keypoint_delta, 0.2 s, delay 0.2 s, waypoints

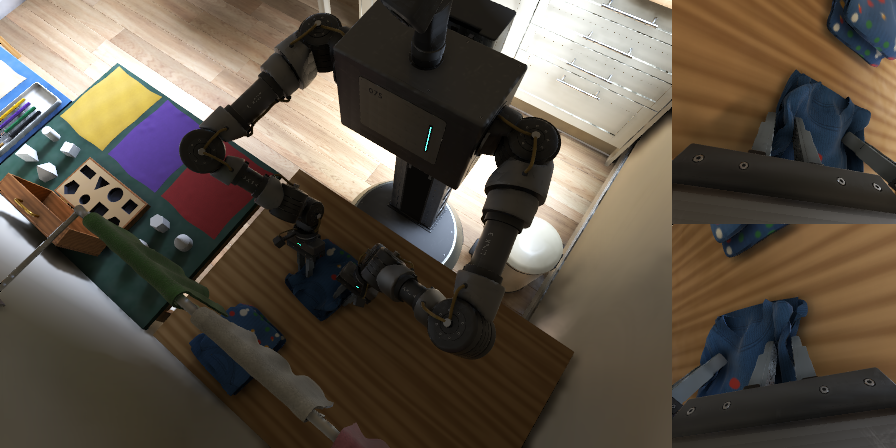R -181 1147 317, -12 81 -58, -75 31 58, 22. L -75 1148 233, -54 80 -27, -75 -31 58, 24. Base. Camera 1949, -7 93 37, 100 8 0

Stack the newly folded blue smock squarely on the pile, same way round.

R500500500502500498495502503 L499499499498501504505503499 B500500500
